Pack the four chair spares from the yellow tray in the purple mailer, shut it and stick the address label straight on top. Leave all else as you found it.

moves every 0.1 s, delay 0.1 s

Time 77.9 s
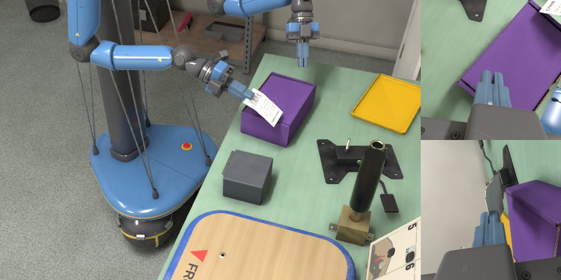C543 R529723536585530457473595513000e401707578 L570721571502582443400500496003e508704646

R523505544499502497500
R523506543499501497500
R519506537499500498500
R514505527499500498500
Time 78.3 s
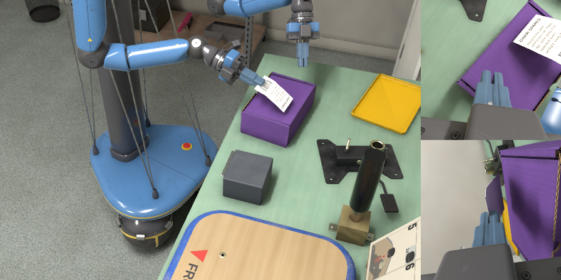C543 R539725555585526454477597512000e410709573 L570722571502582443400500496003e508704646

R509503516
R503501506
hold
hold
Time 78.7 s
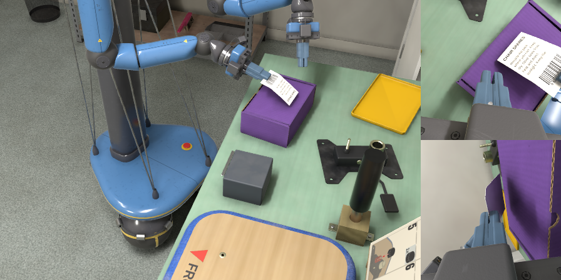C543 R544726563585524453479597511000e416710573 L570722571502582443400500496003e508704646

R500500500
hold
R500502500 L499501498501500500500
R500509500501499501500 L496505490502500500500
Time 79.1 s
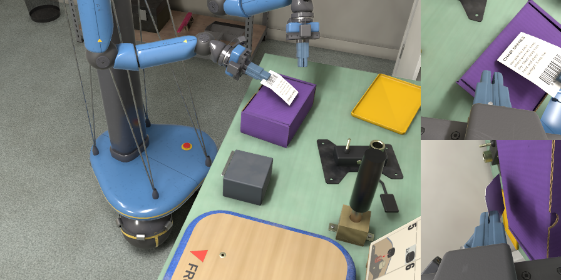C543 R544726563585524454479597511000e415710573 L570722571502582443400500496003e508704646

R500516500502499502500 L491509481504501500500
R500519499502500504500 L487514472507501500500
R500518499502500505500 L485517466509500500500
R500517499503500506500 L484520465509500500500
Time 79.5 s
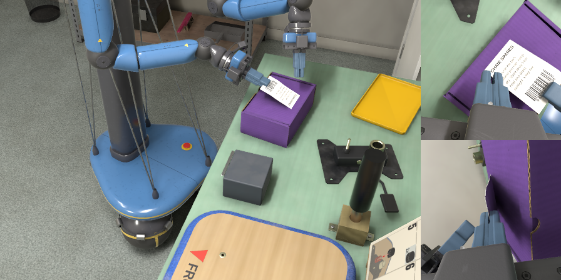C543 R544733563584529455474596514000e416710573 L566727562501587450400500497003e508703642

R500513500503500506500 L486522469507500500500
R499507501 L491521482504500500500
L497519494
L499516500
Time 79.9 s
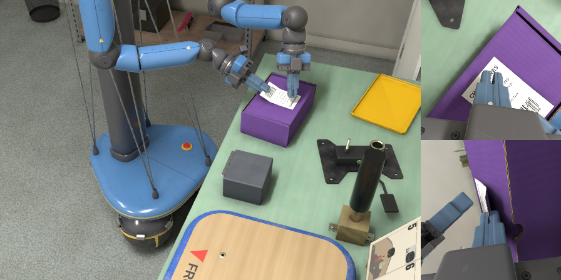C543 R544738563582536456469593517000e417710573 L561736551501591458400500497003e508700634

R500499501500500500510 L499511501
R500499500500500500509 L500505500
L500503500
hold
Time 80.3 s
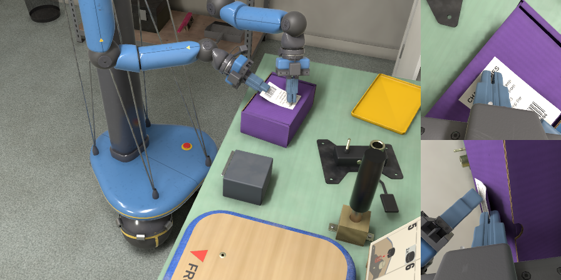C543 R544738563582535456469594517008e417710573 L561740551501591458400500497003e508701634

R500500500
hold
hold
hold
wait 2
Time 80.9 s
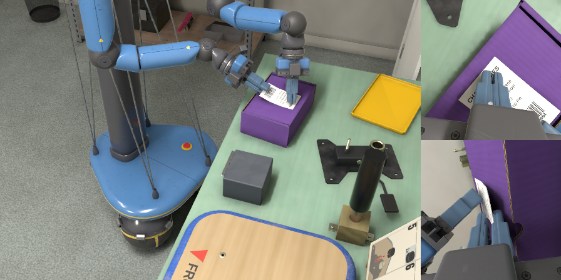C543 R543738563582535456469593516009e417710573 L561740551502591458400500497003e508701634

hold
hold
R501500499
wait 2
R499499500
R492496504
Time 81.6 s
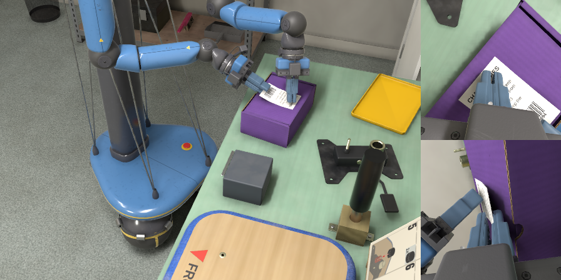C543 R544738563582535456469593516009e417710573 L561740551502591458400500497003e508701634

R484493507
R478490504
R475487497500500500540 L499501500
R472485483501500500540 L496495502
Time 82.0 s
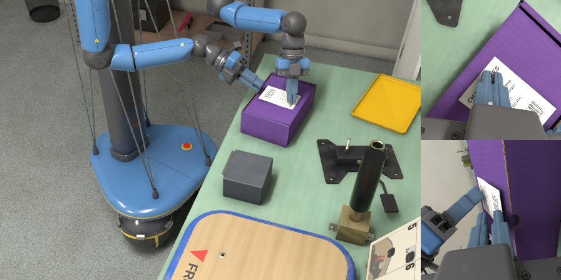C543 R537735565582536456468593516009e411709572 L561740551502591458400500497003e508701634

R470484471500500500540 L490489505
R471485466500500500540 L483491509
R474486467500500500530 L479499512
R480489473 L485507509
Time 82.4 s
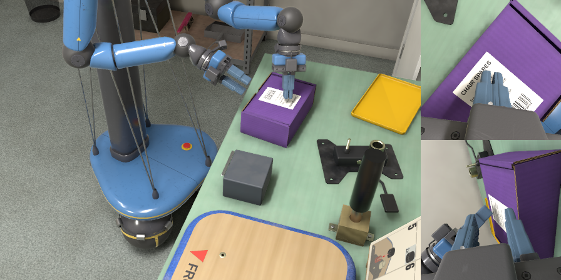C543 R523728552582536456468593517051e394706573 L555737554501591458400500497003e503703638

R487493481499501499500 L494512504
R494497490 L499509501
R499499496
hold
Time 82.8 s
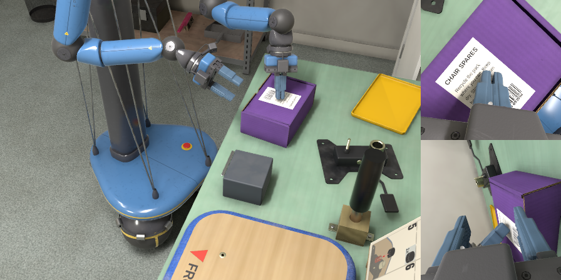C543 R518725545582535456469594517059e390704576 L552740555502591458400500497003e501704640

L499501500
L496494502
L491488505
L484491509
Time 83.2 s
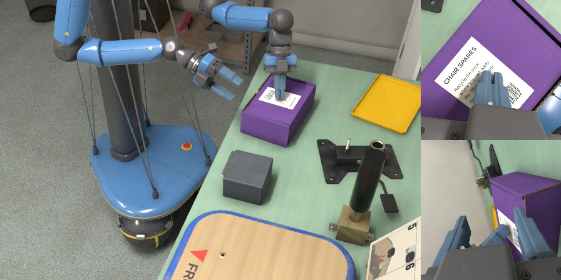C543 R518725545582535456469594517059e390704576 L552739556501591458400500497003e501705640

L478500511
L484508508
L493512504
L499508501
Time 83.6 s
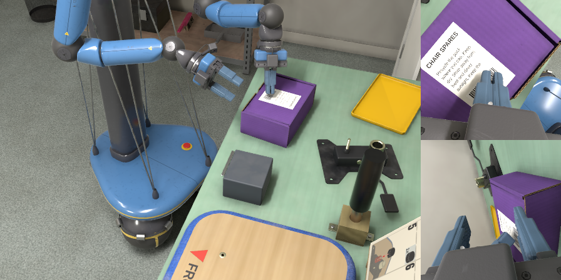C543 R518725545582535456469594517059e390704576 L544738560502591458400500497003e496707645

L500503500
hold
hold
L501492500
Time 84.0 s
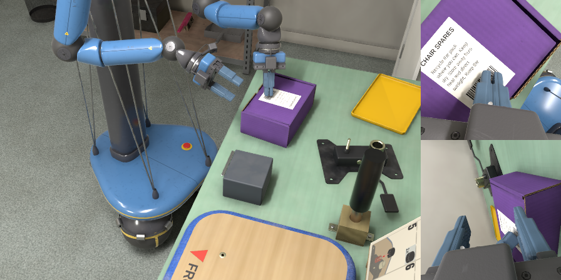C543 R518725545582535456469594517059e390704576 L544740560501591458400500497003e495707646

L502481502500501500540
R500500500 L508474510497501500540
L513473521494500500540
L518476530492499500540
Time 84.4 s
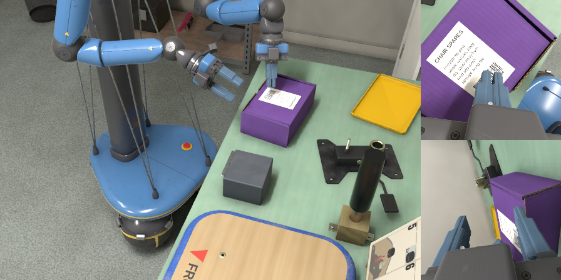C543 R518725545582535456469594517059e390704576 L546732563501589455400500497003e496707646

L521479533491500500540
L521481533491500500540
L520483530492500500530
L515487524494500500500
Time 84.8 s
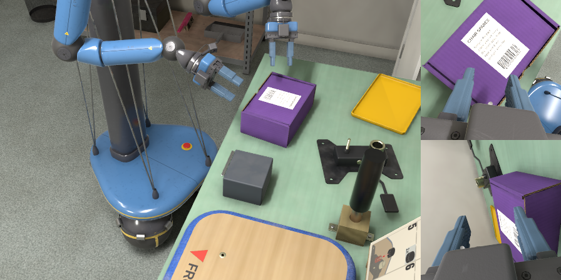C543 R518725545582535456469594517059e390704576 L555722577501582443400500497050e496708652

L510491516495500500500
L505495508
hold
hold
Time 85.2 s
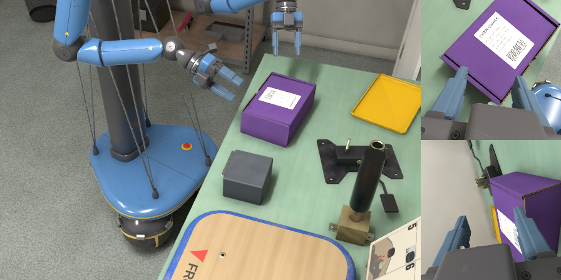C543 R518725545582535456469594517059e390704576 L559719584501579438400499497060e496708655

hold
hold
hold
hold
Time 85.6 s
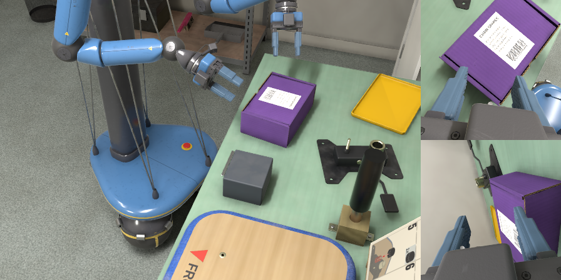C543 R518725545582535456469594517059e390704576 L559719583501579439400499497060e496708655

hold
hold
hold
hold
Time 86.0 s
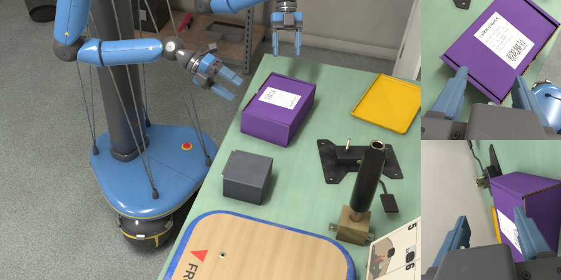C543 R518725545582535456469594517059e390704576 L559719583501579439400499497060e496708655

done
